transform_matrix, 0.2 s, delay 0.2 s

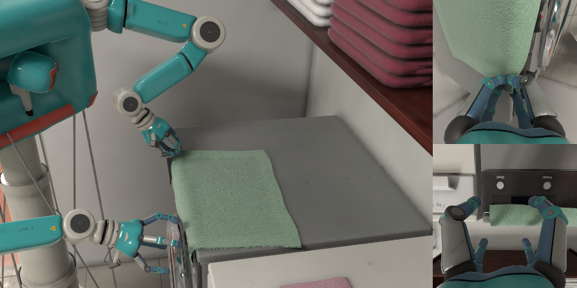R 474 44 842, 66 64 -39, -30 70 64, 102, tips 0 -58 123, 57 0 123, 0 57 123, -58 0 123. L 267 324 880, 42 41 -81, 8 -90 -42, 3, tips 0 7 123, 3 0 123, 0 -9 125, -12 0 126. Camera 1036 -570 1619, -49 70 -52, 82 58 0
right matrix: -0.691 -0.302 0.656 0.474 0.304 0.702 0.644 0.044 -0.656 0.644 -0.394 0.842; gripper: 0.102; thumb: 0.000 -0.058 0.123; index: 0.057 0.000 0.123; middle: 0.000 0.057 0.123; ring: -0.058 0.000 0.123
left matrix: 0.905 0.085 0.416 0.267 -0.106 -0.904 0.415 0.324 0.411 -0.420 -0.809 0.880; gripper: 0.003; thumb: 0.000 0.007 0.123; index: 0.003 0.000 0.123; middle: 0.000 -0.009 0.125; ring: -0.012 0.000 0.126

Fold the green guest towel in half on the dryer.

right matrix: -0.654 -0.339 0.676 0.472 0.343 0.664 0.665 0.051 -0.674 0.667 -0.318 0.834; gripper: 0.103; index: 0.058 0.000 0.123; middle: 0.000 0.058 0.123
left gripper: 0.000; thumb: 0.000 -0.004 0.116; index: -0.014 0.000 0.112; middle: 0.000 0.013 0.111; ring: 0.013 0.000 0.112
